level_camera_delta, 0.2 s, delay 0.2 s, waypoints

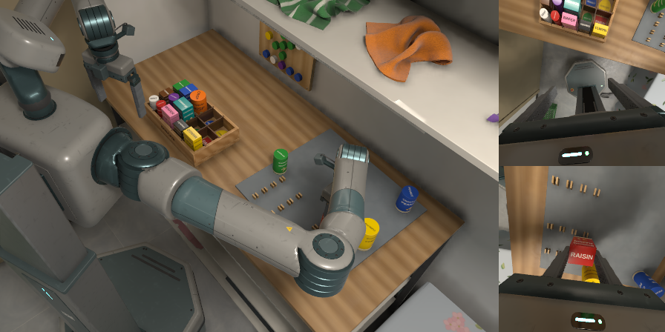R 255 1074 665, 0 100 0, 74 0 67, 59. L -355 838 880, 0 100 0, 89 0 -46, 128. Base. Camera 1177, 0 79 62, 100 0 0

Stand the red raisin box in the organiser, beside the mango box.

R466453528500516500497 L499500500500500500500 B500500500
